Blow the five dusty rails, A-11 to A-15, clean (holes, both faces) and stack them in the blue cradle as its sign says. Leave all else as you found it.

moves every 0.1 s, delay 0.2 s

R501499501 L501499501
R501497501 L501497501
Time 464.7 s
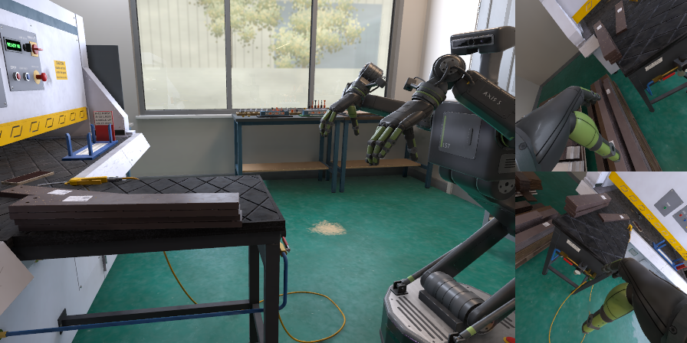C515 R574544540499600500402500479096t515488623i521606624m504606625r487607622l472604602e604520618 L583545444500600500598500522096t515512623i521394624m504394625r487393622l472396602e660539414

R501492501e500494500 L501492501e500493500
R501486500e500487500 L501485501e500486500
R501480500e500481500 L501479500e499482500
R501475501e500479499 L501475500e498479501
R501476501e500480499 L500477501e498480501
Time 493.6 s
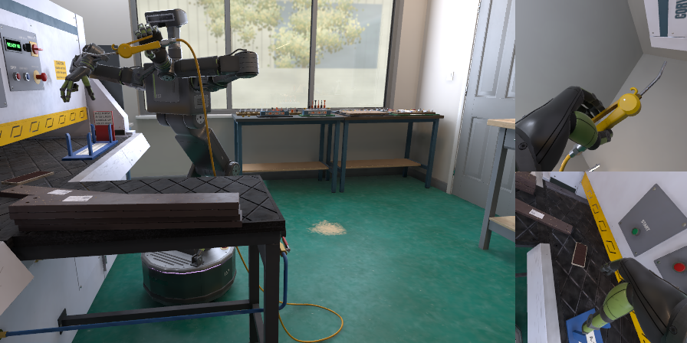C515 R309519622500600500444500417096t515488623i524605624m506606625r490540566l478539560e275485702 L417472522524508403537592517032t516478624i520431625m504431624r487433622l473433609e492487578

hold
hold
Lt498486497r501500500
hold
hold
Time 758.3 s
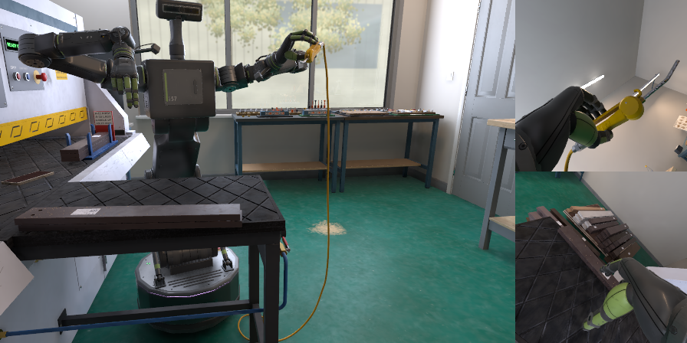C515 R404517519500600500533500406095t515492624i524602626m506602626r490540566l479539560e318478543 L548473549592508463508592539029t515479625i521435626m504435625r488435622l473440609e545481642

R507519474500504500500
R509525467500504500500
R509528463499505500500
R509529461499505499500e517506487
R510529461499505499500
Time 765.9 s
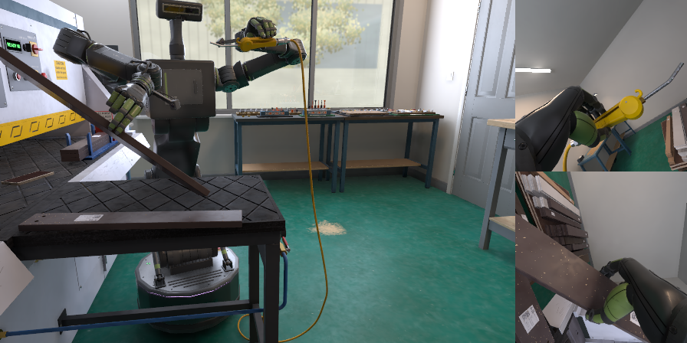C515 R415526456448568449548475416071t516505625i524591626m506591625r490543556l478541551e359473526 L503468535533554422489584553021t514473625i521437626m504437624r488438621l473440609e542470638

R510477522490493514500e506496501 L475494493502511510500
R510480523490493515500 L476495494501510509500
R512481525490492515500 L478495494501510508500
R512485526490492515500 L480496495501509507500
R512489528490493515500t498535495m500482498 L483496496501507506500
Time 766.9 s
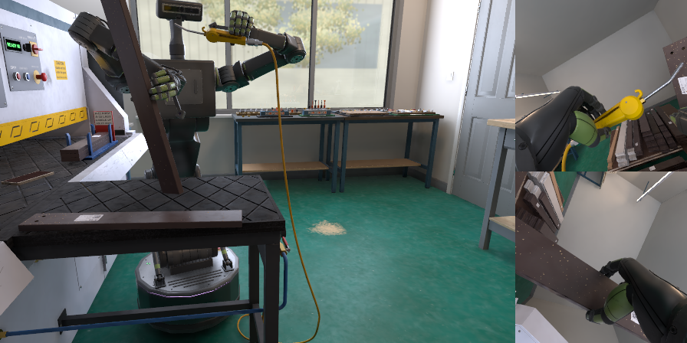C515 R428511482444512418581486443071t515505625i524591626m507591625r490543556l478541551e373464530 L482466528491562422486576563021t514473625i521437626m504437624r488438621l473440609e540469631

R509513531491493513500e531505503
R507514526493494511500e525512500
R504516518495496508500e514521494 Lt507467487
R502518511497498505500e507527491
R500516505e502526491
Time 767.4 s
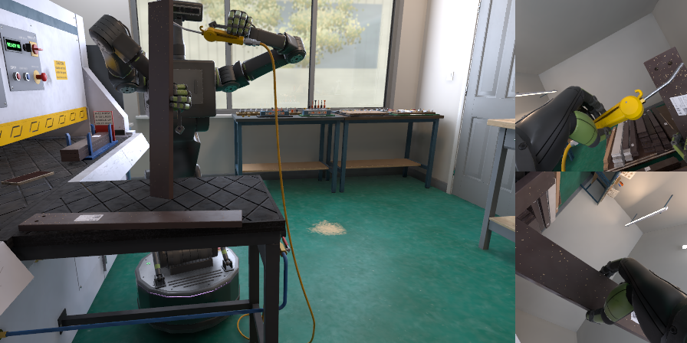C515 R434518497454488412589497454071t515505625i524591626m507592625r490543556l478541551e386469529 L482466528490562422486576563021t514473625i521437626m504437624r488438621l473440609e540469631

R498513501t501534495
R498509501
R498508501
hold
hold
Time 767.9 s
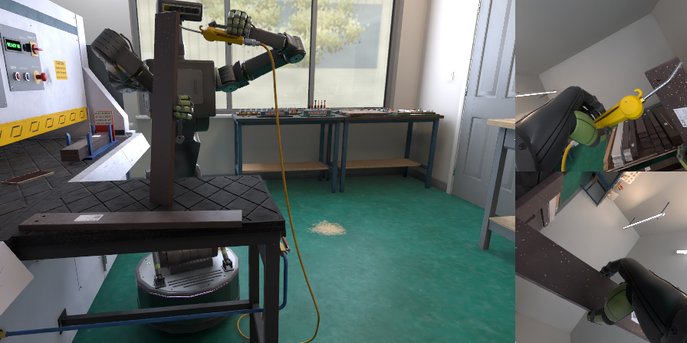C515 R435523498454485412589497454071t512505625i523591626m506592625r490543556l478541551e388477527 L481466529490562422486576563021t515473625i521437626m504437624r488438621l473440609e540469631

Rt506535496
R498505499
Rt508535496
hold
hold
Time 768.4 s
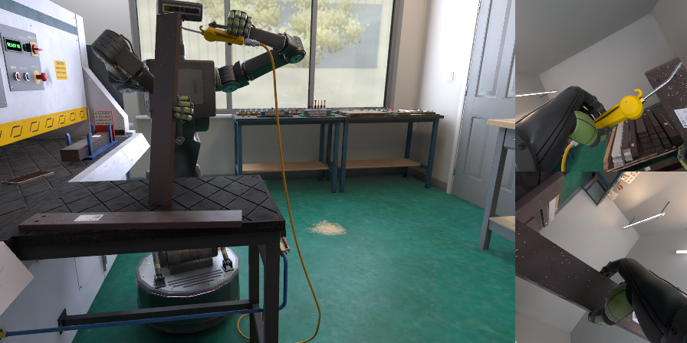C515 R435523498454485412589497454071t510505625i523591626m506591625r490543556l478541551e388477527 L481466528490562422486576563021t515473625i521437626m504437624r488438621l473440609e540469630

Rt509535496m500481498
hold
hold
Rt510535495
hold
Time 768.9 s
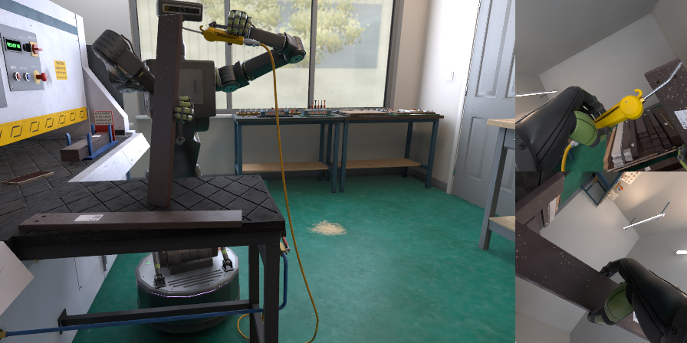C515 R435524498455485412589497454071t511505625i523591626m506591625r490543556l478541551e388477527 L482466528490562422486576563021t515473625i521437626m504437624r488438621l473440609e540469631

hold
hold
hold
hold
Rt510535495
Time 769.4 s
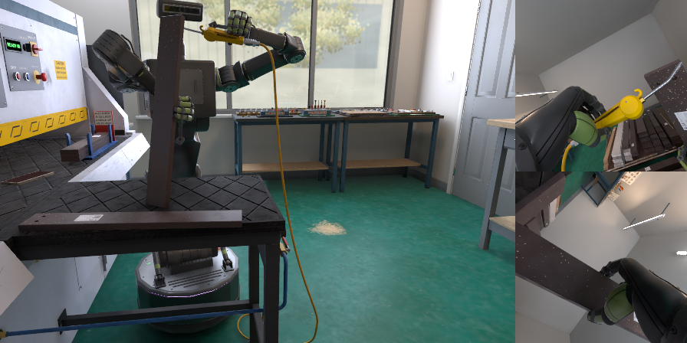C515 R435524498455485412589498454071t512505625i523591626m506592625r490543556l478541551e388477527 L482466528490562422486576563021t515473625i521437626m504437624r488438621l473440609e540469631

hold
L498499502500498500500
L499499504501496500500
L499500507502493499500e495489501
Re497507498 L499501511503489498500e493485499
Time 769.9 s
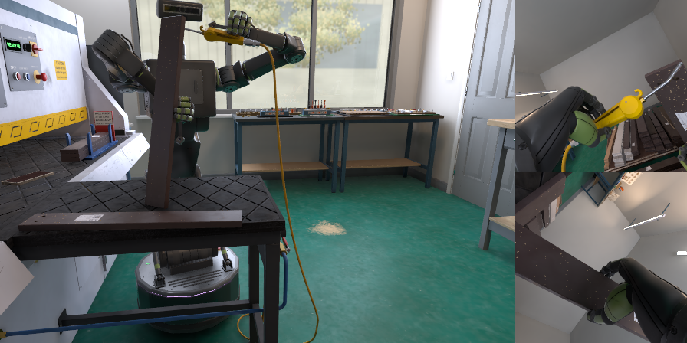C515 R435524498455485412589498454071t513505625i523591626m506591625r490543556l478541551e388477527 L482466529492563422484576563021t515473625i521437626m504437624r488438621l473440609e540468630

R497503500t510535495m499481497 L499502515504485498500e490482496
Re494509496 L500503517505482497500
L501503518506481497500
L501504518506481497500
R499504500 L502504516506482497500
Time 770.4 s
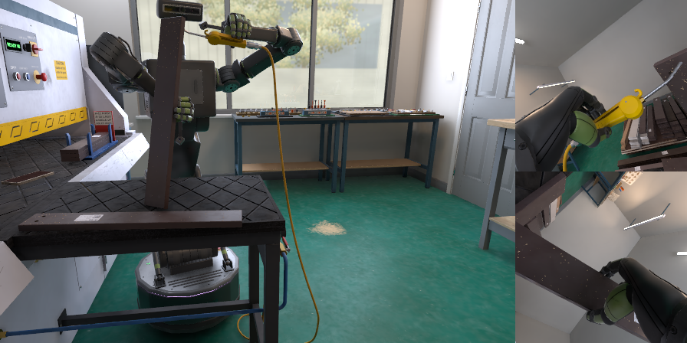C515 R435524498454485412589498454071t514505625i523591626m505591625r490543556l478541551e385480525 L484468537515568428470572562021t515473625i521437626m504437624r488438621l473440609e534458628

L502503515505483498500
R499505501 L502502512504486498500
L500501508503490498500
L499500505
L499499502501498500500
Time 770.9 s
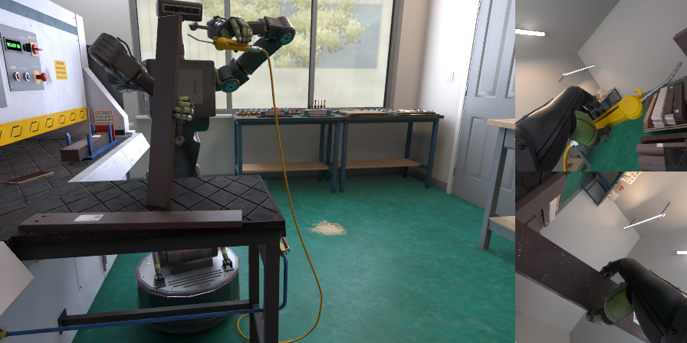C515 R435524498454485412589497454071t514505625i522591626m505591625r490543556l478541551e386480525 L486471545535572440457569558021t515473625i521437626m504437624r488438621l473440609e526450623

hold
hold
hold
L497498499
L495498500
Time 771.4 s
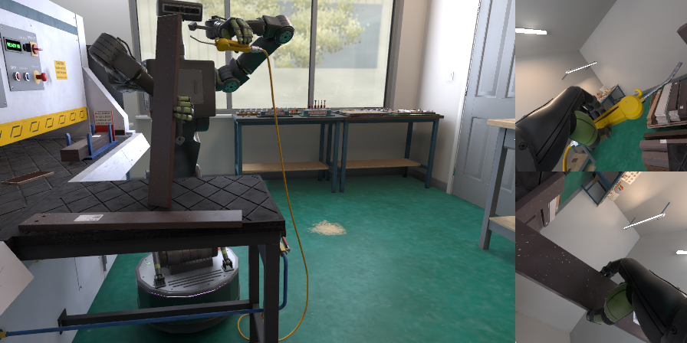C515 R435523498454485412589497454071t514505625i522591626m505591625r490543556l478541551e386480525 L486471545535573441456568558021t515473625i521437626m504437624r488438621l473440609e526450623

L494498501
L489498504
L484498506e489490496
L483498506
L484498505
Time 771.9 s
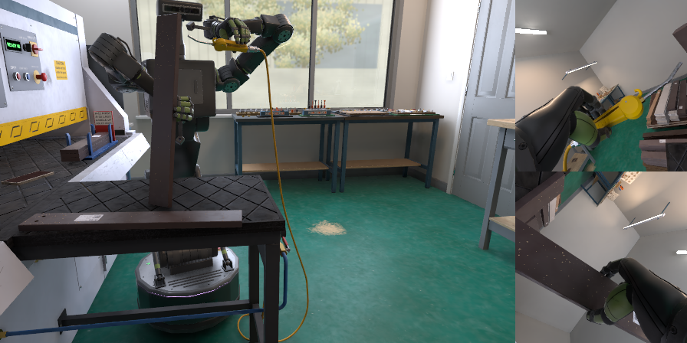C515 R435523498454485412589497454071t514505625i522591626m504591625r490543556l478541551e386480525 L483471547535573441456568558021t515473625i521437626m504437624r488438621l473440609e524448622

L489499504
Le494493503
Lt505467488i499519493r501505499
L498498500
hold
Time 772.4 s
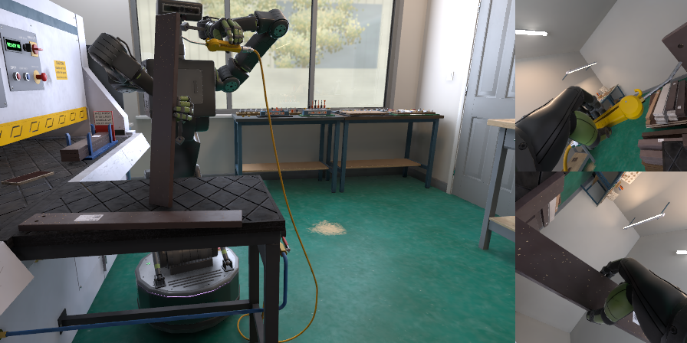C515 R435523498454485412589497454071t514505625i522591626m504591625r490543556l478541551e386480525 L479471548536573441456569558021t515473625i520437626m504437624r488438621l473440609e520444622

hold
L498499499
L498500499499501500500
L497502497499505501500
L497504494499509502500
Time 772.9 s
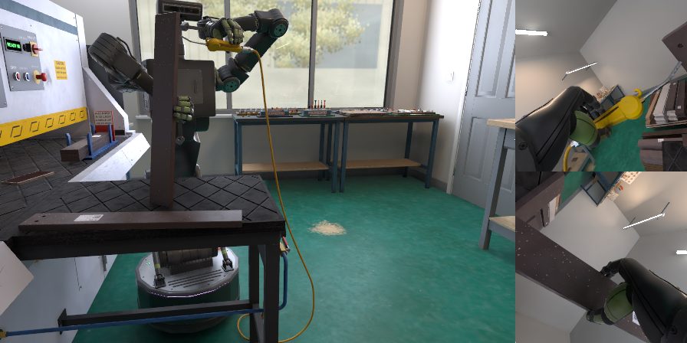C515 R435523498454485412589497454071t514505625i522591626m504591625r490543556l478541551e386480525 L479471548535572441457569558021t515474625i520437626m504437624r488439621l473440609e520444622

L497504493498511502500
L496505492497513502500
L496505493498511502500
L497503495499507501500
L497500497499504501500
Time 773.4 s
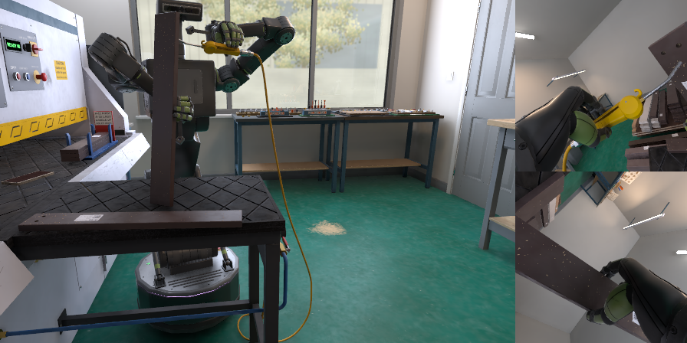C515 R435523498455485412589497455071t514505625i522591626m504591625r490543556l478541551e386480525 L477474544520572433466569564021t515474625i520437626m504438624r488439621l473440609e529452624

hold
hold
hold
hold
hold
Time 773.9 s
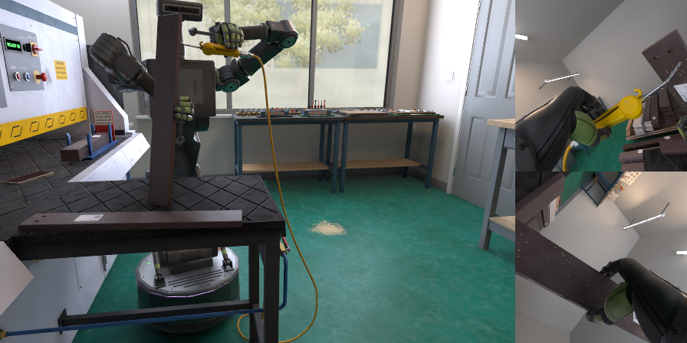C515 R435524498455485412589497455071t514505625i522591626m504591625r490543556l478541551e386480525 L477474543517571432468569565021t515474625i520437626m504438624r488439621l473440609e530454625

hold
hold
Rt507535495i499484499m501482498
hold
hold
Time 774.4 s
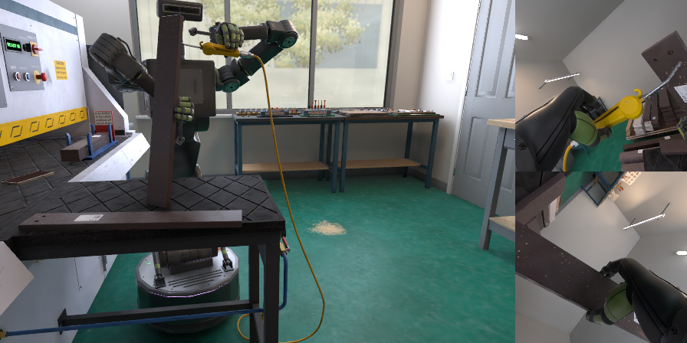C515 R435524498455485412589498454071t515505625i523591626m505591625r490543556l478541551e386480525 L477474543517571432468569565021t515474625i520437626m504438624r488439621l473440609e530454625

hold
hold
Rt507534495i499485500
hold
Rt507533496m501483498
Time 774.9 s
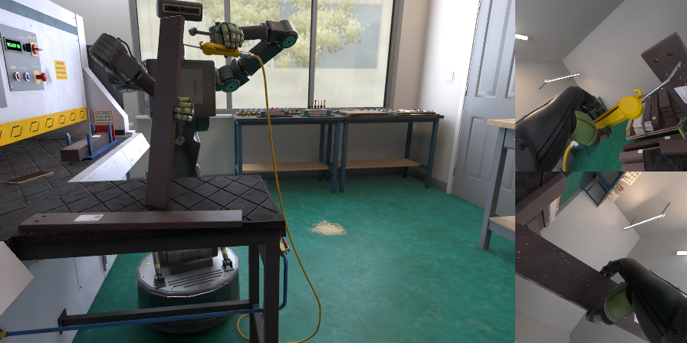C515 R435524498455485412589498454071t515505625i522591626m505591625r490543556l478541551e386480525 L477474543517571432468569565021t515474625i520437626m504438624r488439621l473440609e530454625

hold
Rt506532496
hold
hold
hold
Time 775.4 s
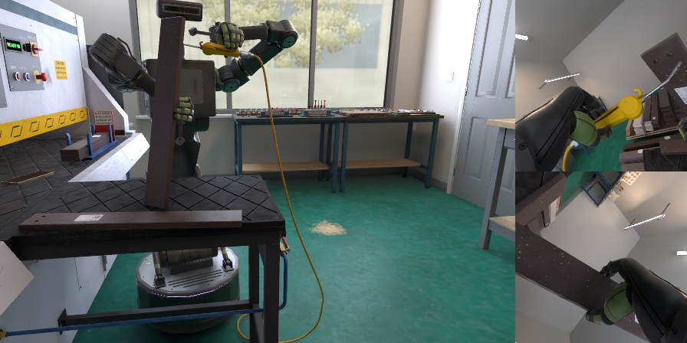C515 R435524498455485412589498454071t515505625i522591626m505591625r490543556l478541551e386480525 L477474543517571432468569565021t515474625i520437626m504438624r488439621l473440609e530454625

hold
Rt505531497i500486501m500484499
hold
hold
Rt505533496i499484500m501482498
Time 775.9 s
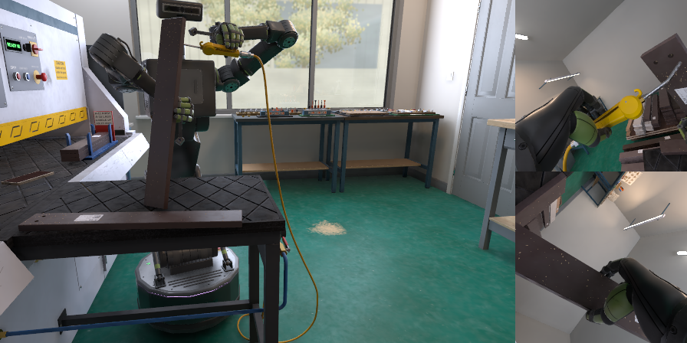C515 R435524498455485412589498454071t515505625i523592626m505592625r490543556l478541551e386480525 L477474543517571432468569565021t515474625i520437626m504438624r488439621l473440609e530454625

hold
Rt505534495m500481498
Rt504534495
hold
hold
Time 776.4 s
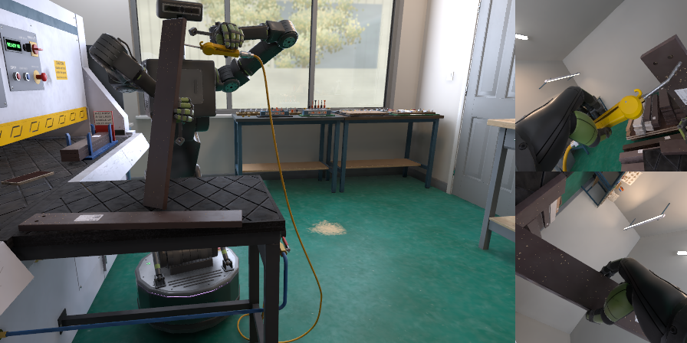C515 R435524498455485412589498454071t515505625i522591626m505591625r490543556l478541551e386480525 L477474543517571432468569565021t515474625i520437626m504438624r488439621l473440609e530454625

hold
hold
hold
hold
hold
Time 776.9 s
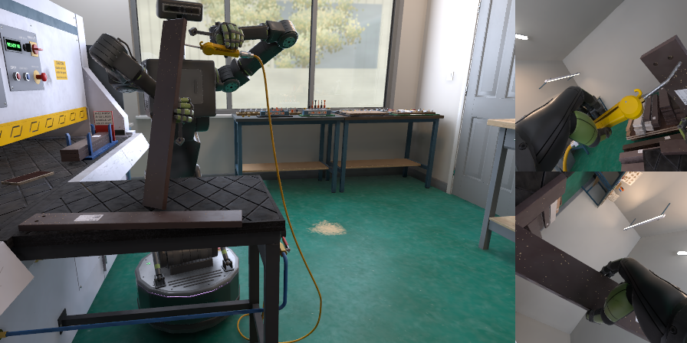C515 R435525498455486412589498454071t515506625i522591626m505591625r490543556l478541551e386480525 L477474543517571432468569565021t515474625i520437626m504438624r488439621l473440609e530454625

hold
R498501500
L498498501500499500500
L499497502500498499500
L502495503501496499500e495494502
Rt503534495m501481498 L507492505502491498500e492489503
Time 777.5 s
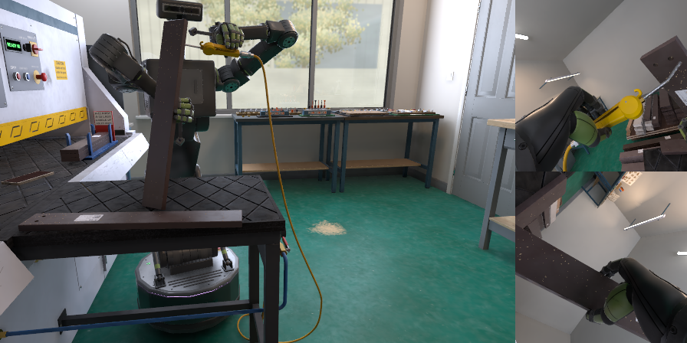C515 R435525498455486412589498454071t515506625i522591626m505592625r490543556l478541551e386480525 L477474544518571432468570564021t515474625i520437626m504438624r488439621l473440609e530454625

L510489507503488497500e490487502
L511488508503487497500e489487501
L511489508503488497500
L508492505502491498500
L504495503501494499500
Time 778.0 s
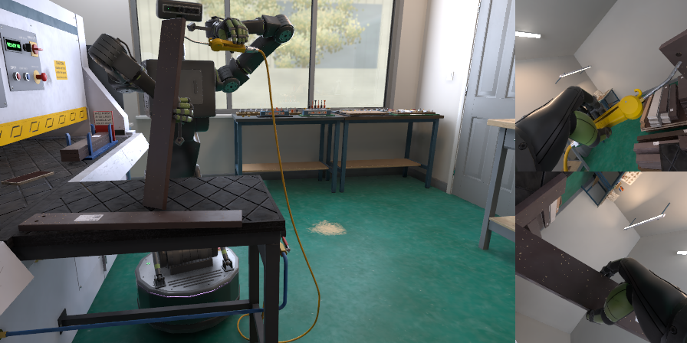C515 R435524498455485412589497454071t514506625i522591626m505592625r490543556l478541551e386480525 L484470547534573441459568561021t515474625i520437626m504438624r488439621l473440609e525448626

hold
hold
L498498500
Rt504533496i500484500m500481498 Li501518493r500505498
hold
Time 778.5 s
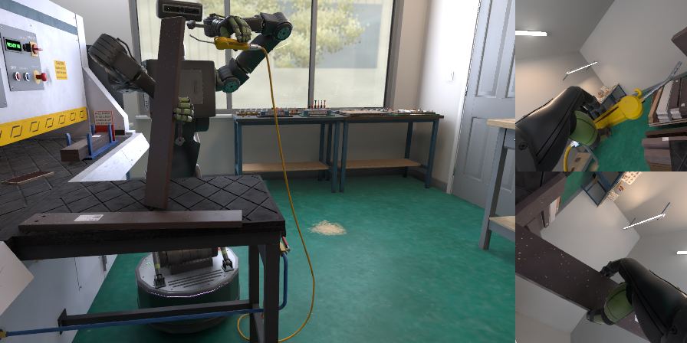C515 R435524498455485412589497454071t514506625i522592626m505592626r490543556l478541551e386480525 L485469548537573443457568559021t515474625i520437626m504438624r488439621l473440609e524447626

L496498501
L491498503t505466487i498516494m500507497
L485498506
L482498507
Rt506534496 L483498506
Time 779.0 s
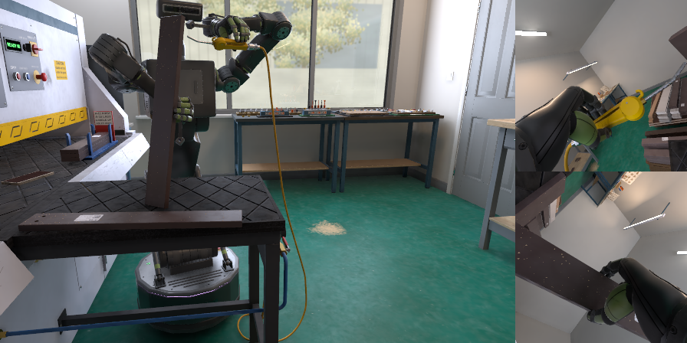C515 R435524498454485412589497454071t513506625i522591626m505592626r490543556l478541551e386480525 L483469549537573443457568559022t514474625i521438626m504438624r488439621l473440609e522445625

L488498504
L493498502
hold
hold
hold
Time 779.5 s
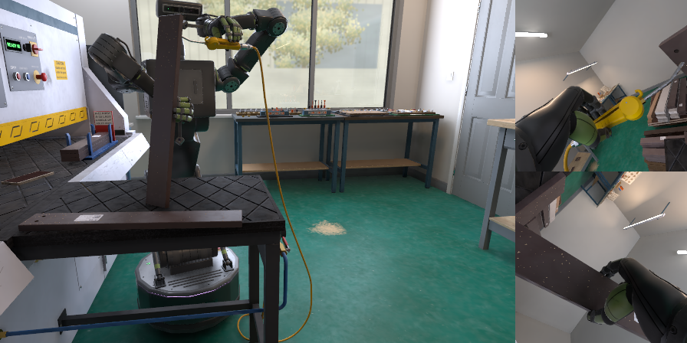C515 R435524498454486412589497454071t512505625i522591626m505591626r490543556l478541551e386480525 L478468551537573443457568559022t514474625i521438626m504438624r488439621l473440609e519443623

hold
Rt507535495 L498500500500501500500
L498501499500502500500
L497503496499506501500
L497505494498509502500
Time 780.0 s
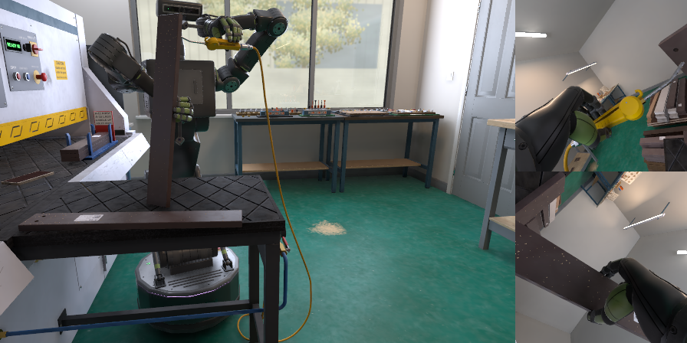C515 R435524498455485412589497454071t512505625i522591626m505591626r490543556l478541551e385480525 L478469551536573442458568560022t514474625i521438626m504438624r488439621l473440609e520443623

L497507493498512503500e516514507
L497507492498512502500
L497505493498510502500
Rt508534496i500484500 L496503496498506501500t507466487
L496500498499503501500
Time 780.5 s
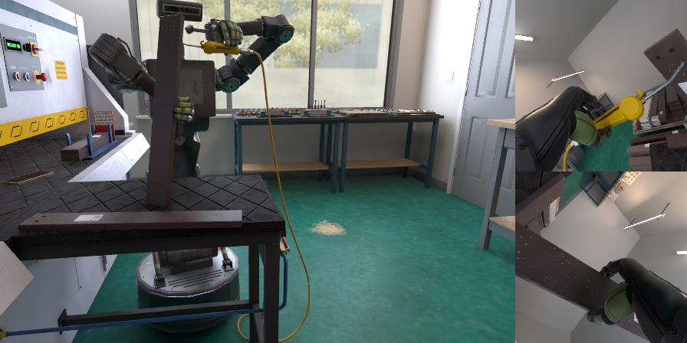C515 R435524498455486412589497455071t513505625i522591626m505592626r490543556l478541551e386480525 L477473547522572435468569565022t514474625i521438626m504438624r488439621l473440609e528451626

hold
hold
hold
hold
hold
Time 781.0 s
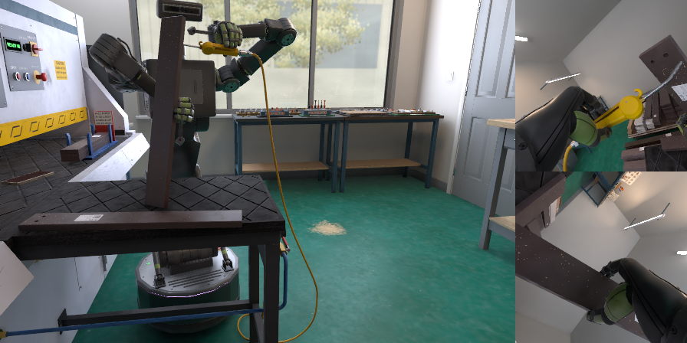C515 R435524498455486412589498454071t514505625i522591626m505592626r490543556l478541551e386480525 L476473547519572433469569566021t515474625i521438626m504438624r488439621l473440609e529452626

hold
hold
hold
hold
hold
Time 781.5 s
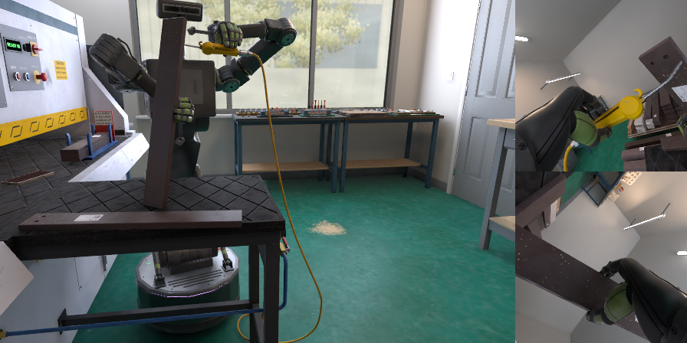C515 R435525498455486412589498454071t514505625i523591626m505591626r490543556l478541551e386480525 L476473547519572433469569566021t515474625i521438626m504438624r488439621l473440609e529452626

hold
hold
hold
hold
hold
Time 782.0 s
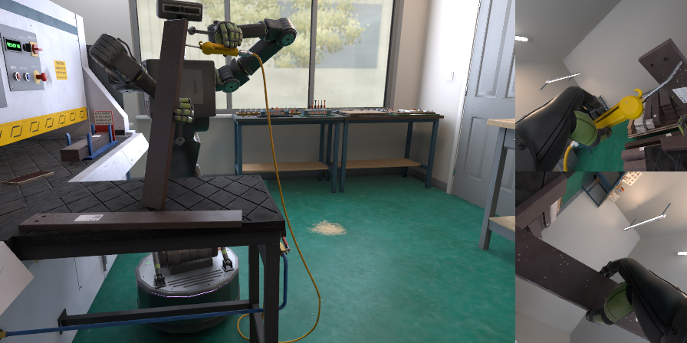C515 R435525498455486412589498454071t515505625i523591626m506591626r490543556l478541551e386480525 L476473547519572433469569566021t515474625i521438626m504438624r488439621l473440609e529452626

hold
hold
hold
hold
hold
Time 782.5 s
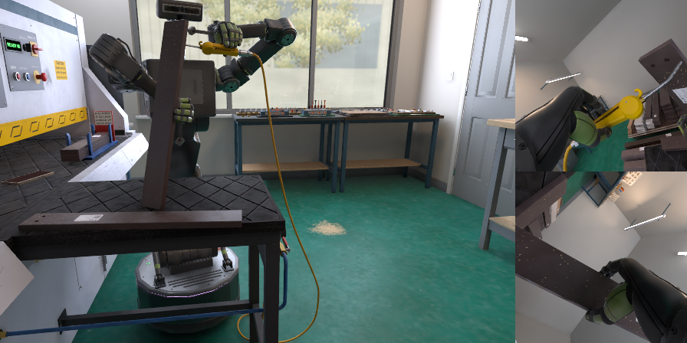C515 R435525498455486412589498454071t515505625i523591626m506591626r490543556l478541551e386480525 L476473547519572433469569566021t515474625i521438626m504438624r488439621l473440609e529452626

hold
hold
Rt503535495
L500497501t505466487
L505493501499502500500
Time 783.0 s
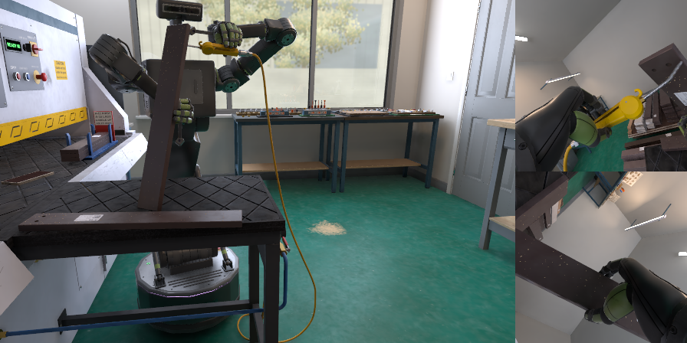C515 R435526498455486412589499454071t519505625i523591626m506591626r490543556l478541551e386480525 L476473546519572433469569566021t515474625i521438626m504438624r488439621l473440609e529452626

Rt499535495m500483498 L512487501499504501500
L522480500499507502500
R499498500500499500500 L529475498499508503500
R499499499501498500500t498535495 L532474496499507502500
R497498495501495500500 L530477491500505501500e510515519
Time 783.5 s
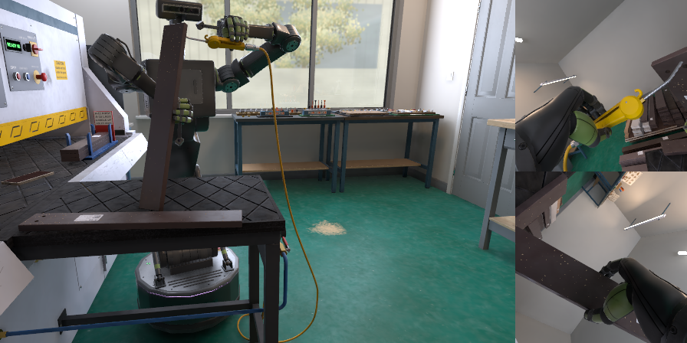C515 R435525498455486412589498455071t518505625i523591626m506591626r490543556l478541551e385480525 L485466546512572431474569568021t515474625i521438626m504438624r488439621l473440609e537460637

R495498491502491501500e475499496 L522482486501503499500e503505507
R493498486503487501500e459502494 L516485483502500498500
R492498483504484501500e449503496 L512488483503499498500
R493497482504482502500e442504499 L512489483503498498500
R494497482504481502500t498535495i500484500e438507503 L513489484502498498500
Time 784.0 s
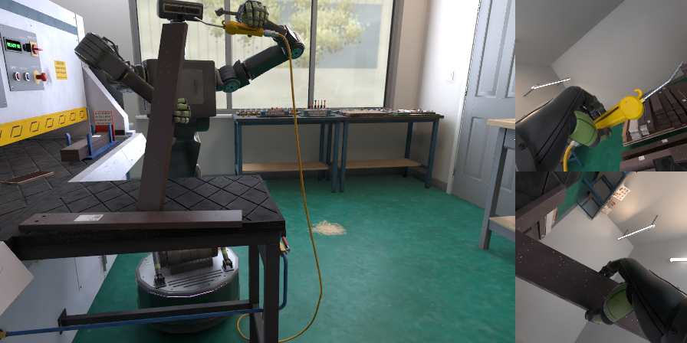C515 R434525492473489404596502472071t517505625i523591626m506591626r490543556l478541551e369480524 L498458538509574434478567571021t515474625i521438626m504438624r488439621l473440609e539463640

R495498481505480502500e439510508 L514489484502498498500
R494499481505480503500e442513513 L515491483503498498500
R493500480505481503500t503534496m500481498e448516515 L514492481503498498500
R493501479505481503500e453519516 L515492480503498498500
R493501479505482503500t506534496i499484500e463518515 L514493481503498498500
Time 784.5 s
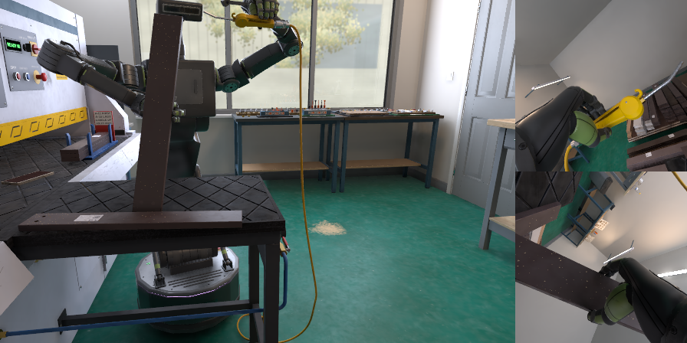C515 R433523482508495400600507507071t511506625i524591626m506592626r490543556l478541551e339485528 L507453529514577438478563574021t515474625i521438626m504438624r488439621l473440609e537461635

R494503482505483502500e474514512 L514496482503498498500
R495504486504486502500 L511496486502498498500
R496505491503491502500t508534495 L507496491
R497506495502495502500 L503497496500499500500
L500497499500499500500
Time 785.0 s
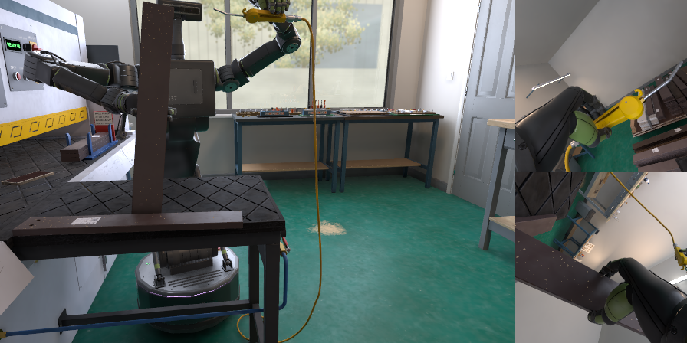C515 R431522473533500406594509533071t511505625i523591626m506591626r490543556l478541551e326491534 L514452521518580443478560577021t515474625i521438626m504438624r488439621l473440609e535459629

R499506500502499501500
hold
Rt508533496i500486500m500483497
Rt508531497m500483498
Rt509530497i499487500m500484498
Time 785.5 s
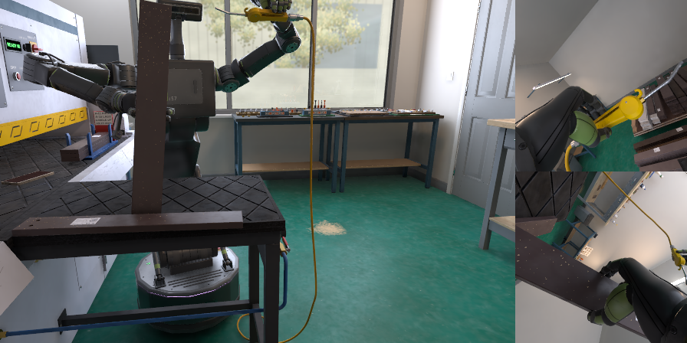C515 R431522472535501406593510535071t512505624i523591626m506591626r490543556l478541551e325492534 L515451520519580443478560577021t515474625i521438626m504438624r488439621l473440609e534459628

Rt509530497
Rt509529497i500488500m500485498
hold
hold
hold
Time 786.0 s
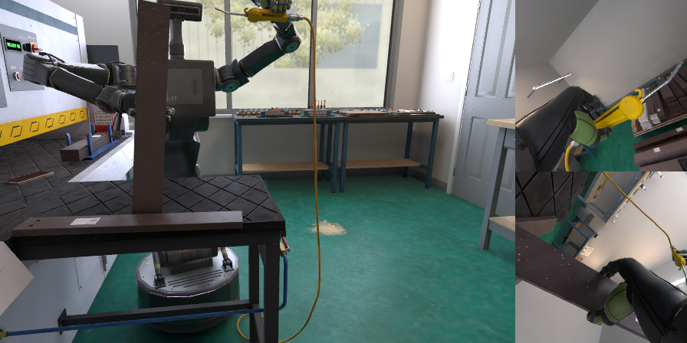C515 R431522472535501406593510535071t513505624i522591626m505591626r490543556l478541551e325492534 L515451520519580443478560577021t515474625i521438626m504438624r488439621l473440609e534459628

Rt508528498i500489501m501486499
Rt508527498
hold
Rt508529497i500487500m500485498
Rt507531497m500485498
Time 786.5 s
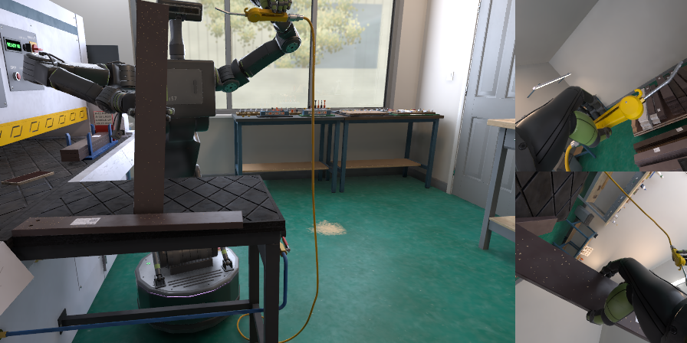C515 R431522472535501406593510535071t514504625i522591626m505591626r490543556l478541551e325492534 L515451520519580443478560577021t515474625i521438626m504438624r488439621l473440609e534459628

Rt507535496i500485500m500483498
Rt507534496
R500506501i500486500m501484498
R501506500
R502506497t507533496
R503507494t507532497i500487500m501485498
